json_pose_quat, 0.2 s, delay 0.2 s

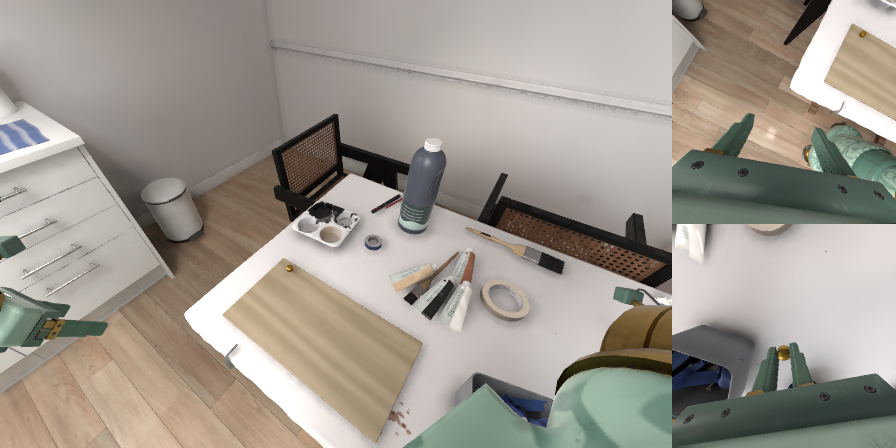R 62 -497 856, 5 10 -99, -32 -94 -11, 17. L 538 234 939, 28 -31 -91, -76 -65 -1, 80. Base. Head -29 44. Camera 143 -39 1365, 63 -35 -69, -48 -88 0
{"right": {"position": [0.062, -0.497, 0.856], "rotation": [0.053, -0.985, 0.163, -0.016], "gripper": 0.017}, "left": {"position": [0.538, 0.234, 0.939], "rotation": [0.086, 0.888, -0.407, 0.196], "gripper": 0.080}, "base": [0.000, 0.000, 0.000], "head": [-0.498, 0.764]}

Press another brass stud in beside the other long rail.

{"right": {"position": [-0.051, -0.528, 0.846], "rotation": [0.036, -0.966, 0.254, -0.009], "gripper": 0.000}, "left": {"position": [0.539, 0.234, 0.939]}}
